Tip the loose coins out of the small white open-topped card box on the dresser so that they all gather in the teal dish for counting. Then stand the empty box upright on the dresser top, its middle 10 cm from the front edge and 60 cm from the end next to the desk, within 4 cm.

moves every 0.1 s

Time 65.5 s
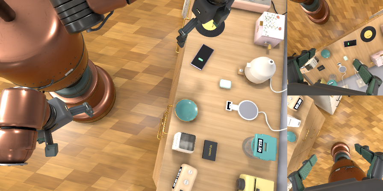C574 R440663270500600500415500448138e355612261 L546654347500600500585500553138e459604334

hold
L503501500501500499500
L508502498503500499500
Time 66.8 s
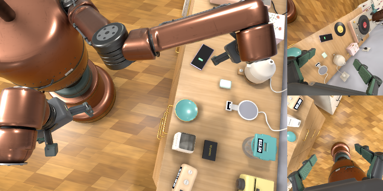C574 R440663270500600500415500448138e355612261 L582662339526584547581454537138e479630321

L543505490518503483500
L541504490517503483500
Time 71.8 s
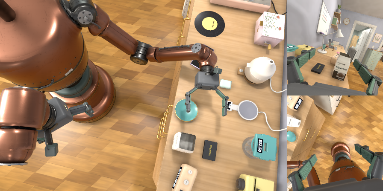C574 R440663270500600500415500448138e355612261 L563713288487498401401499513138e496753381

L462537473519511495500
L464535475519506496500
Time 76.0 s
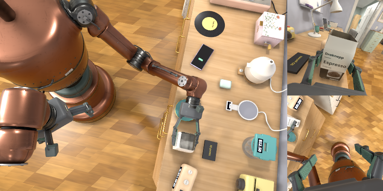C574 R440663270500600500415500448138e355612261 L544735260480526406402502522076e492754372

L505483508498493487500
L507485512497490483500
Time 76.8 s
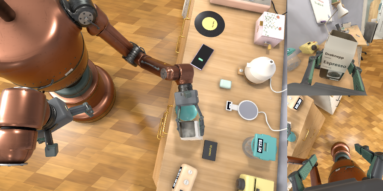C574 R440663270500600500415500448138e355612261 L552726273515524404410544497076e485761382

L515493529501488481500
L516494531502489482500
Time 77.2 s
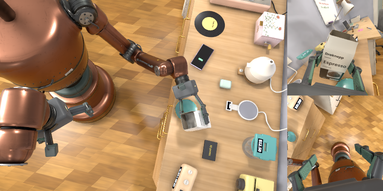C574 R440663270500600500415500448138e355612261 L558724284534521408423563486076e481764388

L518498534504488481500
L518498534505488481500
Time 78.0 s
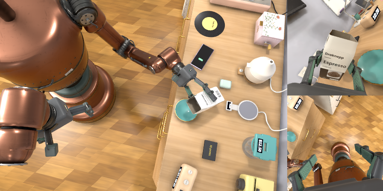C574 R440663270500600500415500448138e355612261 L571725308565511424463591482076e470770398

L515503528509489483500
L513504526509489484500
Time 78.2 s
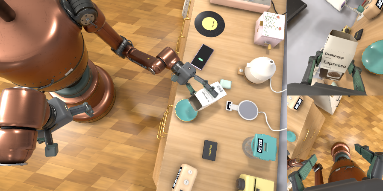C574 R440663270500600500415500448138e355612261 L573725312570508429474595485076e467771399

L511504523509489485500
L508504517507491489500
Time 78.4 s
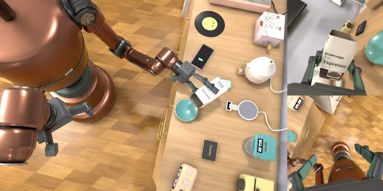C574 R440663270500600500415500448138e355612261 L575726316576505435483598489076e464772399

L505502511505494492500
L503500506503497496500
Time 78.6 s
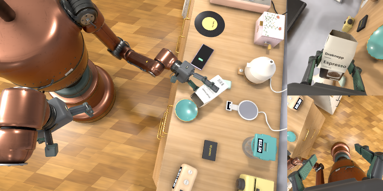C574 R440663270500600500415500448138e355612261 L576727318578504437488599491076e462773398

hold
hold
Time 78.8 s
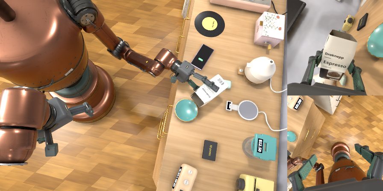C574 R440663270500600500415500448138e355612261 L577727319578504438489599492076e461773398

hold
L499499499501500498500
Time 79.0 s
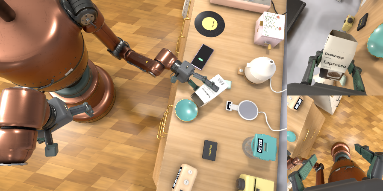C574 R440663270500600500415500448138e355612261 L577727319578504438489599492076e461773398

L498499499504500495500
L496500497507500490500
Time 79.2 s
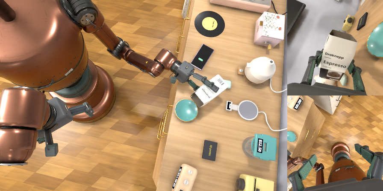C574 R440663270500600500415500448138e355612261 L576727318578503438492600494076e461773398

L494501496510500487500
L492501494512500484500
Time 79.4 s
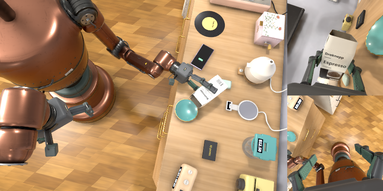C574 R440663270500600500415500448138e355612261 L575727317578500438501600501076e460773399

L491501494514500483500
L490501493515500483500e498500512
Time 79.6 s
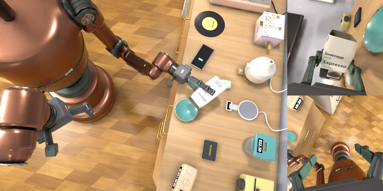C574 R440663270500600500415500448138e355612261 L574727316578497438511599509076e459773401

L490500493515500483500
L491499492515501483500
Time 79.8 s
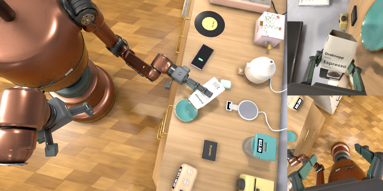C574 R440663270500600500415500448138e355612261 L572728315578495438521596519076e459773403

L491498492514501482500
L490496491514501482500
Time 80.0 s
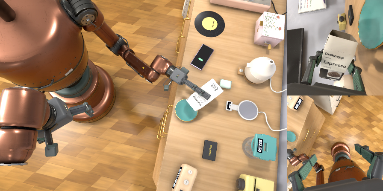C574 R440663270500600500415500448138e355612261 L571727313577492437532591527076e459773405

L489496491514501483500
L489495491514501483500
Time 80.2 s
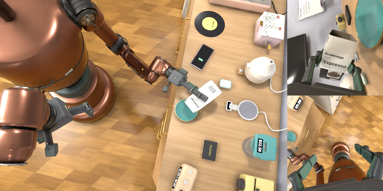C574 R440663270500600500415500448138e355612261 L569727312576489435541584534076e459773406

L489494491514501483500
L488494491514501482500
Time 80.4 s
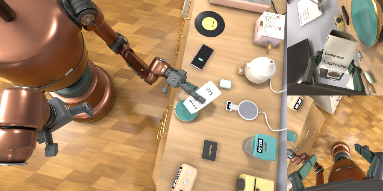C574 R440663270500600500415500448138e355612261 L567726310574487434550576541076e459773407

L487494489515501482500
L487496489515501482500
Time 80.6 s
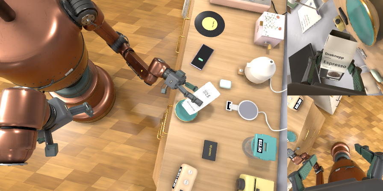C574 R440663270500600500415500448138e355612261 L564725308572485432558566547076e460772409

L486496489514502483500
L485498489514502483500
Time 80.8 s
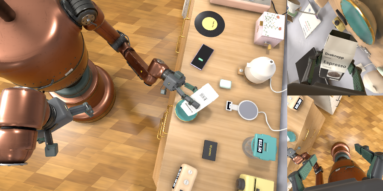C574 R440663270500600500415500448138e355612261 L562724306570483430565555552076e461772410

L484498489514502483500
L484498488514501482500
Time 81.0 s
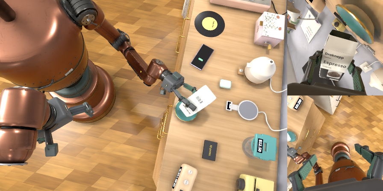C574 R440663270500600500415500448138e355612261 L559724304567482428571543556076e462771412

L485498488514501482500
L485500488513502482500
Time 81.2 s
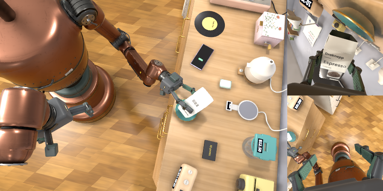C574 R440663270500600500415500448138e355612261 L557724302565481426575530559076e462771413

L485502488513502482500
L485503489513502482500
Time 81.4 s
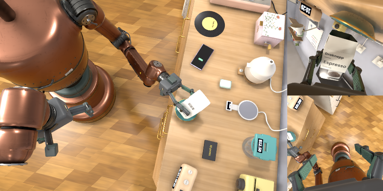C574 R440663270500600500415500448138e355612261 L554725300562480424578517560076e463770414

L485503489514501482500
L485500490514502482500
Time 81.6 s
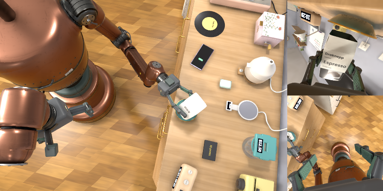C574 R440663270500600500415500448138e355612261 L551725298559480422580503560076e463770415

L486498491513502483500
L488496493512502484500
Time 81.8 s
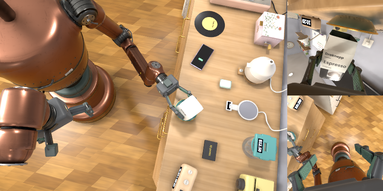C574 R440663270500600500415500448138e355612261 L549725297556480420580489559076e466769417

L489496493511501486500
L492497495508501489500
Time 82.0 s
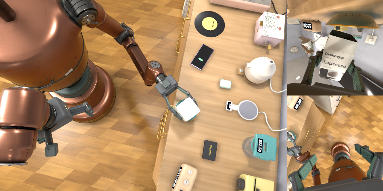C574 R440663270500600500415500448138e355612261 L547724295554481418579478557076e468767420

L495498497505501492500e509494507
Le505496504
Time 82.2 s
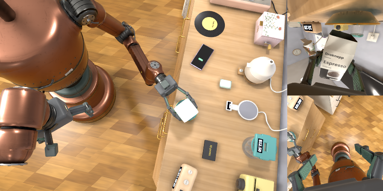C574 R440663270500600500415500448138e355612261 L546724295553481417578473556076e470766421

hold
L500499500
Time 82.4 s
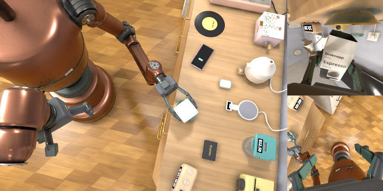C574 R440663270500600500415500448138e355612261 L546724295553481417578473556076e471765421

hold
hold
L499499500497501506500
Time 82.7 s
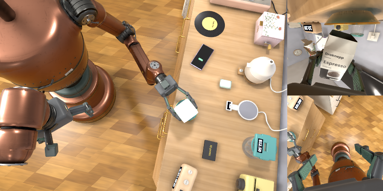C574 R440663270500600500415500448138e355612261 L546724295552481417578473556076e471765421

L499499500492502512500
L499499500486505522500
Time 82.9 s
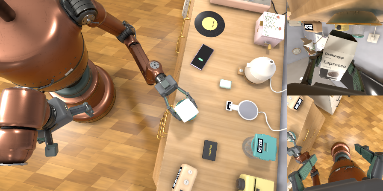C574 R440663270500600500415500448138e355612261 L546724295553481417580479556076e471765421

L500499500481507529500
L500499500476509537500
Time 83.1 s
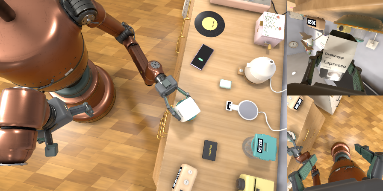C574 R440663270500600500415500448138e355612261 L546724295553481417584499554076e469766420

L500499500473509543500
L499499500470510546500
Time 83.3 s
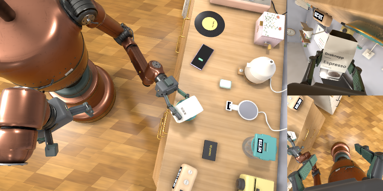C574 R440663270500600500415500448138e355612261 L547724295553481417584529547076e467768419

L499499500469511548500
L499500500468511548500
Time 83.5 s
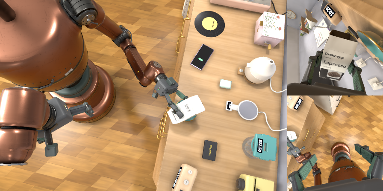C574 R440663270500600500415500448138e355612261 L546724295553481417573560533076e465769416

L500499500469511548500
L500499500470511548500
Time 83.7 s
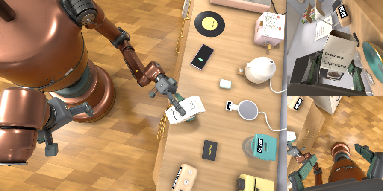C574 R440663270500600500415500448138e355612261 L546724295553481417553584514076e462771414

L499499500470511547500
L499500500472510544500
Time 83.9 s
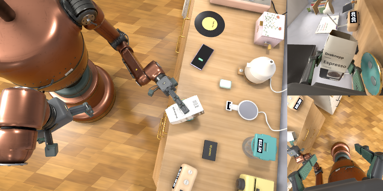C574 R440663270500600500415500448138e355612261 L546724295553481417526596495076e460772412

L499499501473509541500
L500499500477508536500e488505486
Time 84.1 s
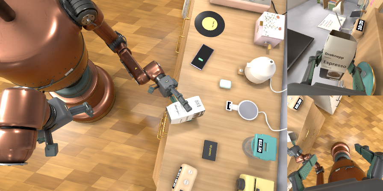C574 R440663270500600500415500448138e355612261 L546724295553481417500597477076e457773409

L501498503480507532500
L508498513487505527500
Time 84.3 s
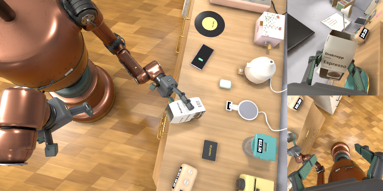C574 R440663270500600500415500448138e355612261 L546724295553481417478591465076e455774407

L516498527492504524500
L521497536497503522500
